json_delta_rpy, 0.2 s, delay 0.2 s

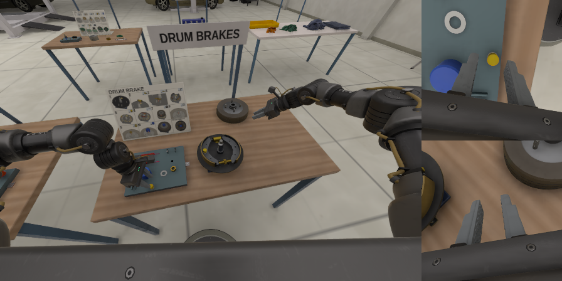R 710 -257 134, 28 64 -72, 91 -41 -1, 25. L 376 263 66, 1 -19 -98, -100 -1 0, 35. Base. Head -1 51. Camera 126 -1 644, 63 -1 -78, -2 -100 0

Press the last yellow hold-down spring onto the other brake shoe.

{}
